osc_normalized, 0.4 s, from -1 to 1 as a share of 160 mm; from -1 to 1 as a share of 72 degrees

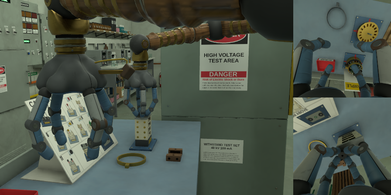R 714 -113 995, 0 0 -100, -82 -57 0, 22, tips 0 -20 177, 21 -1 178, 1 22 178, -21 1 178. L 540 541 1081, 0 0 -100, -93 37 0, 99, tips 0 59 179, 60 0 179, 0 -59 179, -59 0 179. Camera 154 1022 1274, 42 -89 -17, -91 -42 -2

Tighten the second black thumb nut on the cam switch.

[0.000, 0.002, -0.003, -0.002, 0.002, -0.563, 0.94, 0.000, 0.026, -0.014, -0.039, 0.004, -0.025, -0.003, -0.040, -0.025, 0.038, 0.000, -0.023, 0.000, 0.000, 0.000, 0.000, 0.000, 0.000, -0.02, 0.000, 0.000, 0.000, 0.000, 0.000, 0.000, 0.000, 0.000, 0.000, 0.000, 0.000, 0.000]
